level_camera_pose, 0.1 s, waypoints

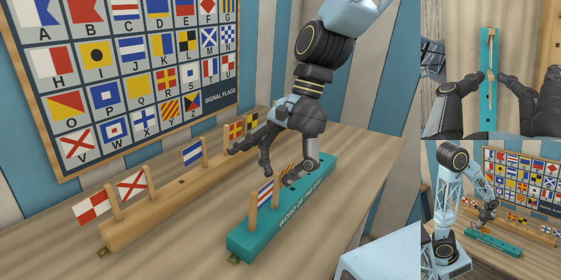R 140 338 487, -28 94 -19, -71 -7 70, 25, tips 0 -25 175, 30 118 163, 0 23 178, -30 122 159. Base. Camera 476, -2 46 89, 100 4 0
R535584372472594481429493570025t500500500i500500500m500500500r500500500 B500500500

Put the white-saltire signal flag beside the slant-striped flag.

R535572374472594481429493570026i500507495m500500499r500503497 B499500500
